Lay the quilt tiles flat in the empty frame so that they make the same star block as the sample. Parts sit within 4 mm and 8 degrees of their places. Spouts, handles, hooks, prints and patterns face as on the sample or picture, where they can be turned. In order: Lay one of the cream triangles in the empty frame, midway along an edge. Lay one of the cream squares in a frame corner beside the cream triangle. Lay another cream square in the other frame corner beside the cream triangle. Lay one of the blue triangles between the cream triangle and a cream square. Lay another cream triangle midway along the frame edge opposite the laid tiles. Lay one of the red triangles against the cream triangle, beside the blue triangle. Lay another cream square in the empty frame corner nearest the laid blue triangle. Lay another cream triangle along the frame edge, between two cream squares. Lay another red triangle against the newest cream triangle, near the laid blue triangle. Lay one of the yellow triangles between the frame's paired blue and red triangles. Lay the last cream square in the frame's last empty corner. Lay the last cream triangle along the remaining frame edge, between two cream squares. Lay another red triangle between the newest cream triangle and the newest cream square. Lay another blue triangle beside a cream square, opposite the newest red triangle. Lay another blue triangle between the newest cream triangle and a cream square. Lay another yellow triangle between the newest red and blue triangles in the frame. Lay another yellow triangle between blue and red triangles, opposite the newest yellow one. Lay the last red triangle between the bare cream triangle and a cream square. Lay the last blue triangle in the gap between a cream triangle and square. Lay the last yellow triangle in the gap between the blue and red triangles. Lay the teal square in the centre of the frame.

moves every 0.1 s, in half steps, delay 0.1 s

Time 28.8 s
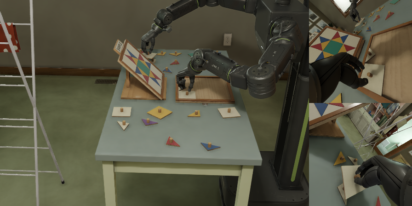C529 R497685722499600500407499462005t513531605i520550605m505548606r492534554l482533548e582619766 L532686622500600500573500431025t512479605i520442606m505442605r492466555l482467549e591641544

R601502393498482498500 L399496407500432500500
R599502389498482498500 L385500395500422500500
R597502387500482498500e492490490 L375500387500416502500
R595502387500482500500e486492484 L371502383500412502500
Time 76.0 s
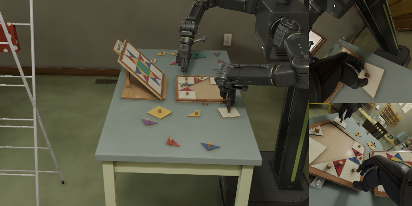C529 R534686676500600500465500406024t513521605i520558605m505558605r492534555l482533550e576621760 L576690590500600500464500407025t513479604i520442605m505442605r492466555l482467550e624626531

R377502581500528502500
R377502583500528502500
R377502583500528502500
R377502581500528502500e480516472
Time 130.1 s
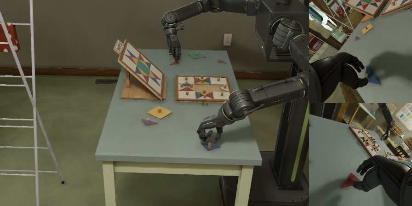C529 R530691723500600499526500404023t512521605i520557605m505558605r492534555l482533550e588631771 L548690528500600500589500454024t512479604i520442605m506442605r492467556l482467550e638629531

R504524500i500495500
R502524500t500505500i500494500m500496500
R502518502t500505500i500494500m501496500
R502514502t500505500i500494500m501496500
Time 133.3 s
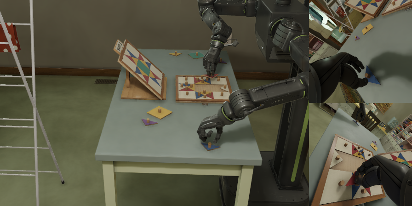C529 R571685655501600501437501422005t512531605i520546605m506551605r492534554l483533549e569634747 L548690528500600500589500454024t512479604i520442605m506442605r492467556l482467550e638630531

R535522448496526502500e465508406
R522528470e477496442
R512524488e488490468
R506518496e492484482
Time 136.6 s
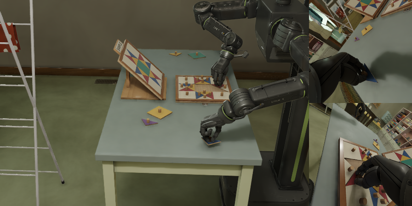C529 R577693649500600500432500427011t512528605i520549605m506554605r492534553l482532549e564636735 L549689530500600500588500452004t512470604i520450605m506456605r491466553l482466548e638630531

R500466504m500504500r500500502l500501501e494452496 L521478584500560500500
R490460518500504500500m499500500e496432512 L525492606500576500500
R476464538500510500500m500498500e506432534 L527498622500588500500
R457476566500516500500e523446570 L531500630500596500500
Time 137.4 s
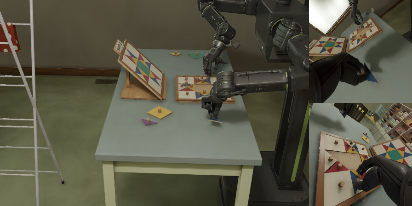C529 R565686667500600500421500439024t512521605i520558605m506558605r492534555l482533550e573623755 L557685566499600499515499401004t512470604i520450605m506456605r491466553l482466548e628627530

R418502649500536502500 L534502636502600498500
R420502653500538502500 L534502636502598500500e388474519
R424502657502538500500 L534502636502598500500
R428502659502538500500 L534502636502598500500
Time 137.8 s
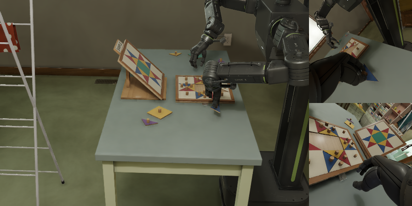C529 R552686690500600499410500456024t512521605i520558605m506558605r492534555l482533550e589622773 L561685587499600500462499408004t513470604i520450605m506456605r491466553l482466548e612623533

R432500661502538500500 L536504636500598498500e357466558
R438500663500538502500e599498555 L536502636500600498500
R442500663500538502500 L535502634500600500500
R446500665500538502500 L533500634500598500500e349468614
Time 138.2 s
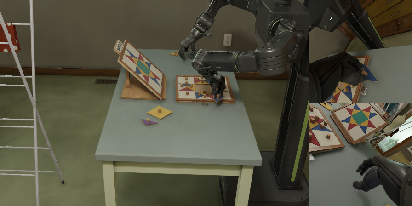C529 R543686713500600500404500473024t512521605i520558605m506558605r492534555l482533550e602622781 L566685606500600499423499436004t513470604i520450605m506456605r491466553l482466548e595620539

R452502665502538500500 L533502632502596500500e356464638
R460502656502536500500 L531502624502592500500t500497499e372456649
R468502642502532500500 L529504612502586500500e392452659
R477508618500528500500 L525510592502572500500e420458643
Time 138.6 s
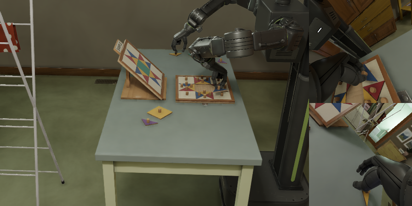C529 R535686738500600500400500492024t512521605i520558605m506558605r492534555l482533550e614622786 L570685626499600499401499483004t513470604i520450605m506456605r491466553l482466548e572614559

R485516590502522502500 L521516570500558500500e443474617
R491520560502516502500 L515524546500538500500e463496582
R494522534 L508528526500524500500e477508552
R498518514 L504526510502512500500e488512526
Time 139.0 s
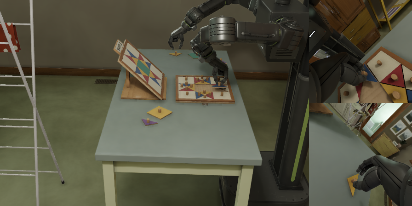C529 R532688753500600500400500504024t512521605i520558605m506558605r492534555l482533550e619623787 L573688638500600499401500515004t513470604i520450605m506456605r491466553l482466548e560610581

R500514504 L502520502
hold
hold
R502502498
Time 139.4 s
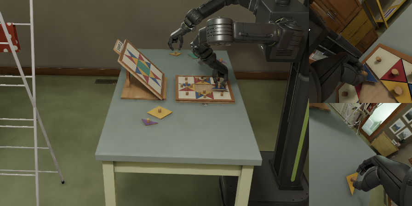C529 R532690754500600500400500505024t512521605i520558605m506558605r492534555l482533550e619624787 L573690639500600500402500517004t513470604i520450605m506456605r491466553l482466548e559611583

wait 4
R502500496 L502502496
R502500494
hold
L502502496
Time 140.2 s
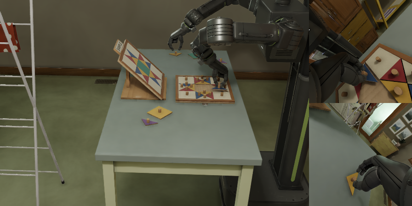C529 R532690754500600500400500505024t512521605i520558605m506558605r492534555l482533550e619624787 L573690638500600500401500517004t513470604i520450605m506456605r491466553l482466548e559611582

hold
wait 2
R502510498t500506500i500495500m500495500 L504504498
R502518500 L506508498
R502526500t500506500m500495500 L506512498
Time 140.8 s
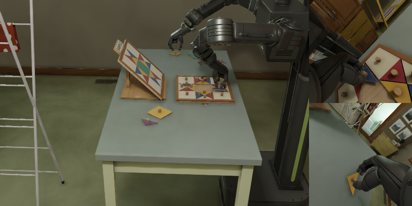C529 R532690754500600500400500505023t512522605i520557605m506557605r492534555l482533550e619624787 L573690638500600500402500517004t513470604i520450605m506456605r491466553l482466548e560611582

R502526498t500506500i500495500m500495500 L506516498
R502520498t500505500i500495500m500495500 L506514496
R502512498t500505500i500495500m500495500 L508512494
R502508498t500506500i500495500m500495500 L510508494
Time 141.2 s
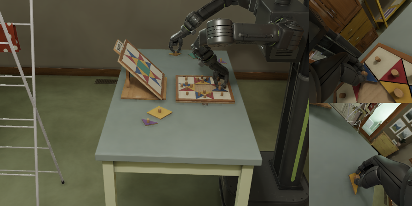C529 R532694754500600500400500505007t512530605i520550605m506550605r492534555l482533550e617624787 L574692638500600500402500517004t513470604i520450605m506456605r491466553l482466548e559612582

Rt500503499i499499500m500499500 L510506494
Rt501504498i499499499m499499499r500500499l500500499
Rr500500498 L504504496
Rl500500498
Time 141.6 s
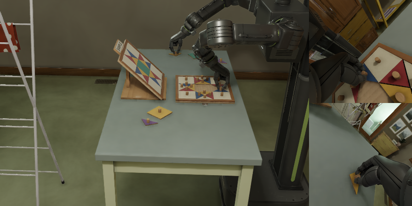C529 R532695754500600500400500505006t512530605i520549606m505549605r492534555l482533550e617625787 L575693637500600500401500517005t512470604i520450605m506456605r491466553l482466548e559613582

hold
hold
R502496498 L502504498t500498500i500501500
R502490498 L502506498t500499500i500499500
R502476498 Lt500501500m500499500
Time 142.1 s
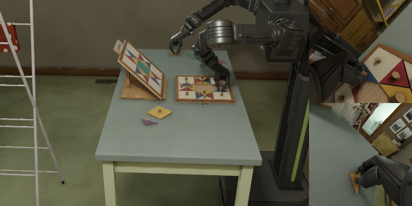C529 R532695754500600500400500505006t512531604i520550605m505548605r492534553l482533548e617625787 L575693637500600500402500517005t512471604i520451605m506456605r491466553l482466548e559613582

R502462496t500502500 Lt500502500i500498500m500498500
R508450480500494500500 L502500498t500503500i500497500m500497500
R516446460500486500500 L502494498t500503500i500497500m500496500
R525458432500476500500 L502480498t501508500i500492500m500487500r500500501l500500501
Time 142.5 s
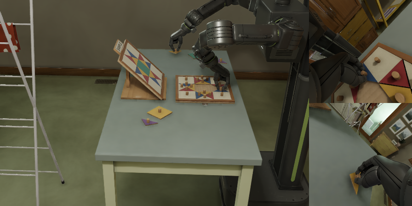C529 R532690753500600500400500505006t512530605i520550605m505548605r492534553l482533548e619624787 L575693637500600500402500517009t512473604i520448605m506455605r491466553l482466548e559613582

R533476406500468500500 L502466498500498500500t501513500i500487500m500482500r500500502e506476496
R541490382500458500500 L496458490500488500500t501517500i500483500m500480500e514470478
R548498365500452500500 L492458480500474500500t500512500i500489500e524472458
R552500357500448500500e454490487 L482468466500456500500r500500501e535478432
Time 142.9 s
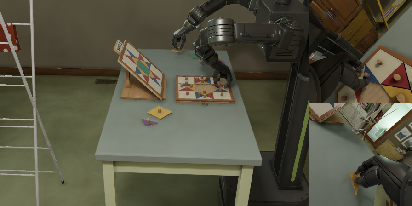C529 R537685738499600500401499486006t512530605i520550605m505548605r492534553l482533548e617623787 L575688637500600500401500514041t513487605i520433605m506435605r491466554l481466549e561609579

R554500351500448498500e442488481 L475476454500438500500e547488413
R554500351500446498500e430488473 L469480442500422500500e561492399
R554502349498446498500e420490465 L465482434500410500500e577498387
R554502349498446500500e412490457 L463482430500402500500e589514385
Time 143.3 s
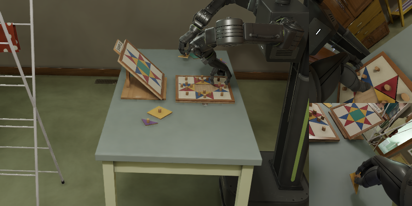C529 R544684718500600501408500462006t512530605i520550605m505548605r492534553l482533548e610621784 L572684631500600500401500486048t512491604i520430605m506431605r491466555l481466549e567608568

R554502349498446500500 L461480428500400500500e601526385
R554502351498446500500 L461480428500398500500e611540389
R554502351500446500500 L461480428500398500500e613536405
R556502351500448498500 L461482428500398500500e615538417
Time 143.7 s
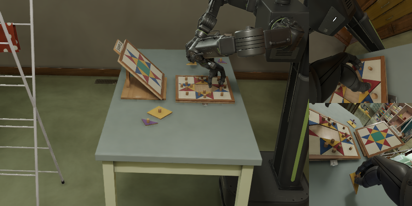C529 R553684691499600500425500434006t512530605i520550605m505548605r492534553l482533548e591620774 L565680619500600500427500432048t512491604i520430605m506431605r491466555l481466549e586613546

R556502351500448498500 L461482428500398500500e613538431
R554502353498448498500 L461480428500400500500e609534443
R554502355498446500500 L461480428500400500500
R550500363498448500500 L461480428500398500500
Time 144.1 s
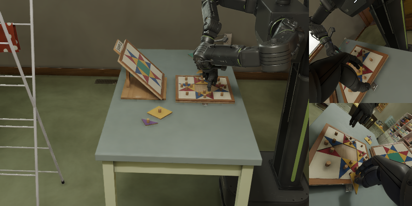C529 R561685668500600501447501415006t512530605i520550605m505548605r492534553l482533548e574619757 L558677607500600500474500403048t512491604i520430605m506431605r491466555l481466549e604618536

R547502375498452500500 L461480430500398500500
R539508398498460500500 L465482436500404500500
R531516420498470500500 L469482442500412500500
R521524448498480500500e477506446 L473486454500424500500
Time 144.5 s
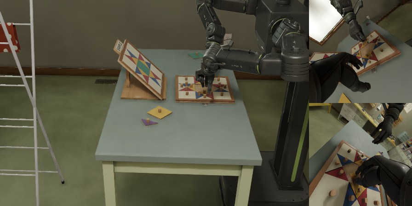C529 R567685650500600501468501405006t512530605i520550605m505548605r492534553l482533548e567619744 L552674597500600500522500402048t512491604i520430605m506431605r491466555l481466549e615622532

R512528470498488500500 L480488464500440502500
R506524488 L488492476500458502500
R504518496 L494498486500476500500
R502510500 L498500494498488500500
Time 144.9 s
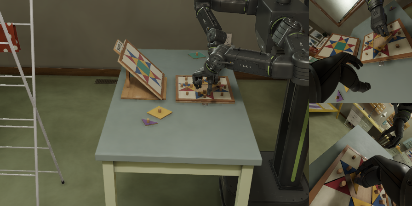C529 R569688643500600500477500403006t512530605i520550605m505548605r492534553l482533548e564621736 L549672590500600500555500417048t512491604i520430605m506431605r491466555l481466549e622624531

hold
hold
hold
R502502502 L502500502500500500500
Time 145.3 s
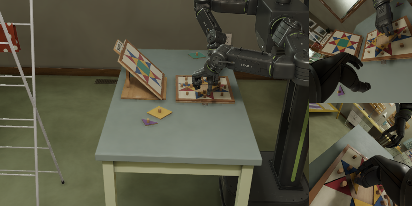C529 R569690643500600500477500403006t512530605i520550605m505548605r492534553l482533548e564622736 L548672589500600500560500420048t512491604i520430605m506431605r491466555l481466549e623624531

hold
Rt499503499r499501499
hold
R502502504 L502500504
R502502506 L502500506
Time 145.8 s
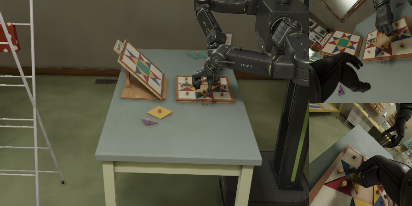C529 R569690643500600500477500403006t511531605i520549605m505549605r491534553l482533548e564622736 L548672589500600500560500420048t512491604i520430605m506431605r491466555l481466549e623624531

hold
hold
R502502502
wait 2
R504504502500506500500
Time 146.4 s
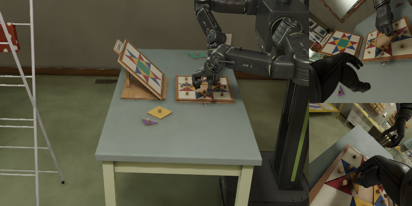C529 R569690643500600500477500403006t511531605i520549605m505549605r491534553l482533548e564622736 L548672590500600500560500420048t512491604i520430605m506431605r491466555l481466549e622624531

R504508504500512500500
R504510504
hold
R502510502
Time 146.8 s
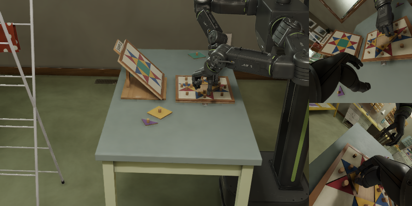C529 R570691644500600500472500404006t511531605i520549605m505549605r491534553l482533548e564624737 L548672590500600500560500420048t512491604i520430605m506431605r491466555l481466549e622624531

R502514502
R504514502t501503499
R506512502
R508508502
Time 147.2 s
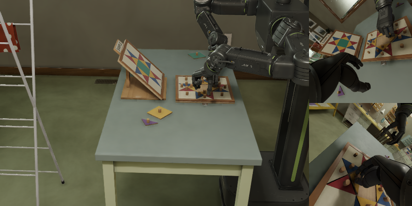C529 R570693644500600500472500404006t512531605i520549605m505549605r491534553l482533548e564626737 L548672590500600500560500420048t512491604i520430605m506431605r491466555l481466549e622624531

R508506500
hold
R504504500
hold
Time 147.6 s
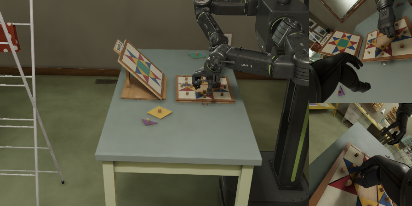C529 R571693643500600500472500404006t512531604i520549605m505549605r491534553l482533548e564627737 L548672590500600500560500420048t512491604i520430605m506431605r491466555l481466549e622624531

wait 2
R502504502t501502500
Rt500501500i500499500m500499500
R502506502t500499500i500501500m500501500
R502504502t500499500i500502500m500502500
R502500502t500498500i500503500m500503500
R502494502t500497500i500503500m500503500
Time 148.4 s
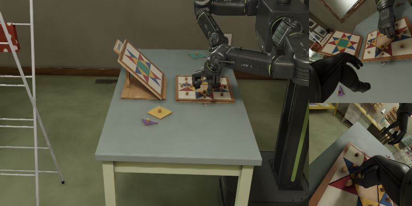C529 R571694643500600500472500404008t512529605i520550605m505549605r491534553l482533548e564627737 L548672590500600500560500420048t512491604i520430605m506431605r491466555l481466549e622624531

R502478502t500493500i500506500m500506500
R502466504t501492500i500506500m500507500r500500501l500500501
R500460520r500500502
R498462542
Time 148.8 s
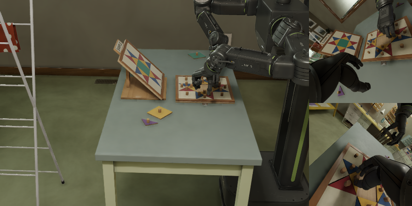C529 R571691644500600500472500404019t512524605i520556605m505555605r491534553l482533548e564625737 L548672590500600500560500420048t512491604i520430605m506431605r491466555l481466549e622624531

R495476574l500500501
R493488602r500500501e547462595
R491496626l501500501
R490500644
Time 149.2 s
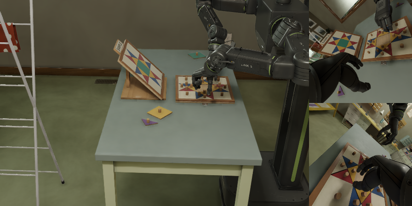C529 R570686653500600500472500404025t512521605i520558605m505558605r491534555l482533549e568620747 L548672590500600500560500420048t512491604i520430605m506431605r491466555l481466549e622624531

R488500654500502500500
R488500658
R488500658e639500620
R488502658e651524610
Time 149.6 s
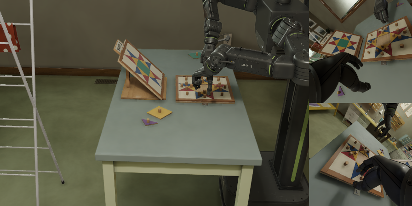C529 R567686679500600500471500404025t512520605i520558605m505558605r491534555l482533550e589615772 L548672590500600500560500420048t512491604i520430605m506431605r491466555l481466549e622624531

R490504660
R490502660
R490502662
R488502660
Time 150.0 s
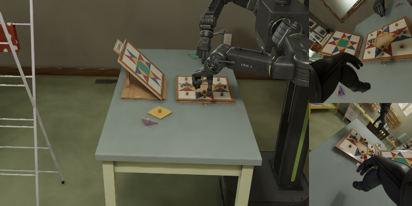C529 R565686701500600500471500404025t512520605i520558605m505558605r491534555l482533550e608619783 L548672590500600500560500420048t512491604i520430605m506431605r491466555l481466549e622625531

R488502660
R488502660
R490502652
R492504638
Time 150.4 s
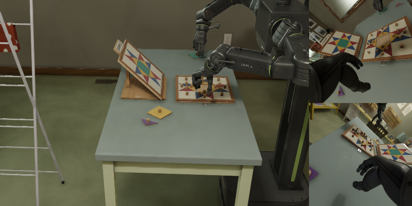C529 R563686729500600499471499404025t512520605i520558605m505558605r491534555l482533550e630625789 L548672590500600500560500420048t512491604i520430605m506431605r491466555l481466549e622625531

R493510614
R493518588
R495522560
R498522536
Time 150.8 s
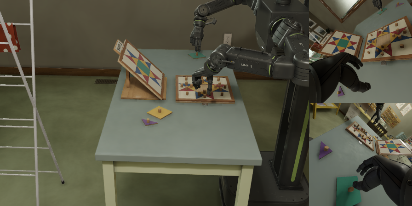C529 R562687747500600499471499404025t512520605i520558605m505558605r491534555l482533550e635626789 L548672590500600500560500420048t512491604i520430605m506431605r491466555l481466549e622625531

R500520518
R502516508
hold
R500506500500502500500
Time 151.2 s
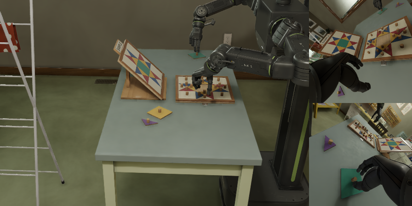C529 R562690750500600500471500404025t512520605i520558605m505558605r491534555l482533550e634626789 L548672590500600500560500420048t512491604i520430605m506431605r491466555l481466549e622625531

hold
hold
hold
hold
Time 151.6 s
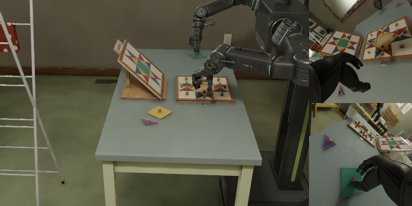C529 R562691750500600500470500405025t512520605i520558605m505558605r491534555l482533550e634626789 L548672590500600500560500420048t512491604i520430605m506431605r491466555l481466549e622625531

hold
hold
R502500498
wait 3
R500510500t500504500i500497500m501497500
R498518500t500506500i500495500m501495500
R498524498t500506500i500495500m500495500
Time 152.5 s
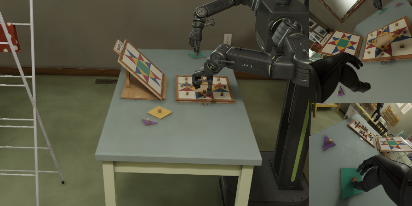C529 R561691750500600500470500405022t513522605i520557605m505557605r491534555l482533550e634626789 L548672590500600500560500420048t512491604i520430605m506431605r491466555l481466549e622625531

R500526498t500506500i500495500m500495500
R502520498t500505500i500495500m500495500
R502514500t500505500i500495500m500495500
Rt500506500i500494500m500495500
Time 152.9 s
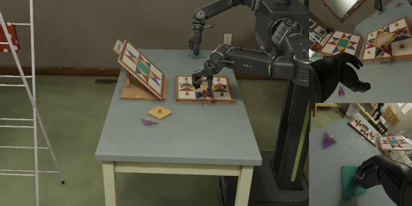C529 R561694749500600500470500405010t513528605i520551605m505551605r491534555l482533550e633626789 L548672590500600500560500420048t512491604i520430605m506431605r491466555l481466549e622625531

Rt500503500i500494500
Rt500504498i499498499m500498499
Rt500504498r500500499l500500499
Ri499500499
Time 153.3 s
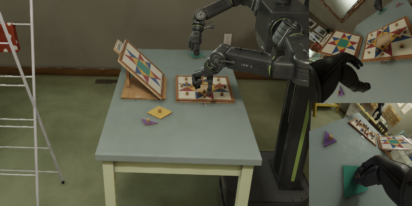C529 R561695749500600500470500405005t513530605i520548606m506548606r491534555l482533550e632626789 L548672590500600500560500420048t512491604i520430605m506431605r491466555l481466549e622625531

R502502500m500499499r500500498l500500498
hold
hold
R502498500
R502492500
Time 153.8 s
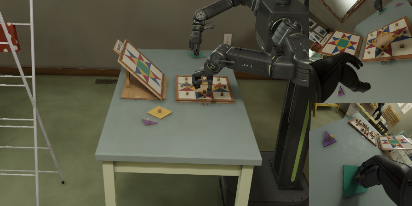C529 R561695749500600500470500405006t513530605i520549606m506549605r491534553l482533548e632626789 L548672590500600500560500420048t512491604i520430605m506431605r491466555l481466549e622625531

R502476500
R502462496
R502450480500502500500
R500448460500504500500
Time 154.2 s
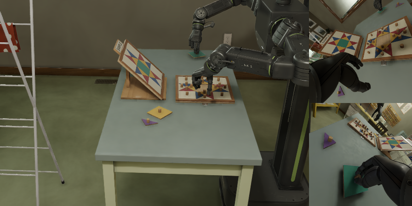C529 R561691749500600500470500405006t513530605i520549606m506549605r491534553l482533548e634626789 L548672590500600500560500420048t512491604i520430605m506431605r491466555l481466549e622625531

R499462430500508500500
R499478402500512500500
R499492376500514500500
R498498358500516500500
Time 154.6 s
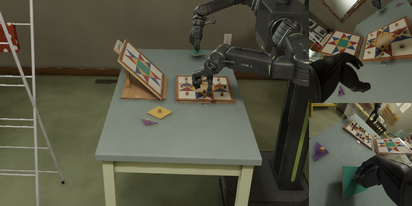C529 R561685738500600500466500406003t513533604i520548605m506548605r491534553l482533548e631625789 L548672590500600500560500420048t512491604i520430605m506431605r491466555l481466549e622625531

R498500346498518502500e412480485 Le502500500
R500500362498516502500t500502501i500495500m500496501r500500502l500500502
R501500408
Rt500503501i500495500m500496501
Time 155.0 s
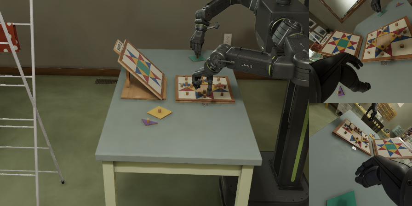C529 R560685716500600501457501410000t513534604i520546606m506546605r491534554l482533549e618622787 L548672590500600500560500420048t512491604i520430605m506431605r491466555l481466549e622625531

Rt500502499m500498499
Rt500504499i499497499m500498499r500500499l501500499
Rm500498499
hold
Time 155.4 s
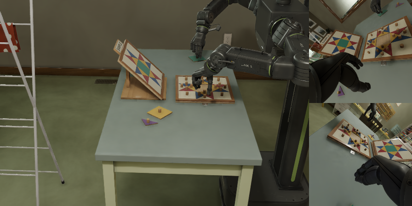C529 R560685712500600500456500410000t512535605i520542605m506544605r491534554l482533549e617622787 L548672590500600500560500420048t512491604i520430605m506431605r491466555l481466549e622625531

R502502504r500500499l500500499
R502502520t500498500i500503501m500503500
R502502542t500490500i501511501m500510500r500500501l500500501
R505504568t500486500i501513500m500514500
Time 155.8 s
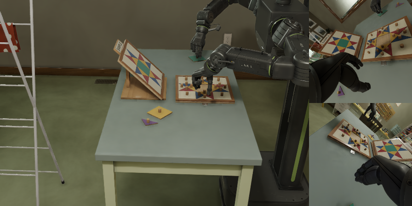C529 R560685714500600500456500410000t512535605i520544606m506545605r492534554l482533548e617622787 L548672590500600500560500420048t512491604i520430605m506431605r491466555l481466549e622625531

R505504590500498500500t500487500i500514500
R507506602i500507499r500500501
R505508602
R505514588500498500500
